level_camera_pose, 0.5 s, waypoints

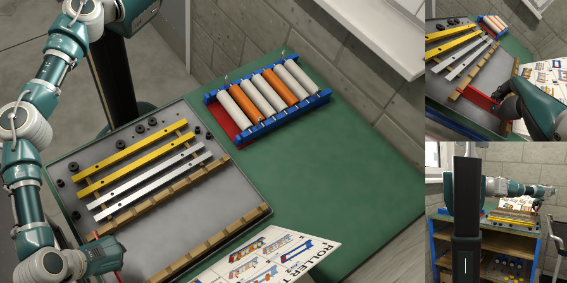R -198 927 221, 0 100 0, 83 0 56, 0, tips 15 39 124, 24 53 126, 6 54 125, -10 41 57, -21 40 52. Base. Camera 1013, 5 86 51, 100 -5 0
R450732305500600500583500556000t500500500i500500500m500500500r500500500l500500500 B500500500

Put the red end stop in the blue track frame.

R460719321500600500583500556000t503521491i497488495m499491496r500501499
